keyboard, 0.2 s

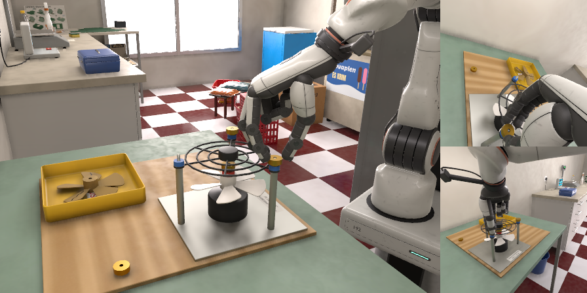R 102 269 653, 0 100 0, -96 0 27, 20, tips 17 46 176, 35 84 178, 9 90 178, -15 61 80, -31 59 72. Base. Camera 1272, 0 37 93, 100 0 0

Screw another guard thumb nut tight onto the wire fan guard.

> a6 r21 s2 q2 z7 thumb 1 -5 0 index 0 9 0 middle 0 5 1 ring 0 -1 2 little 0 -2 3
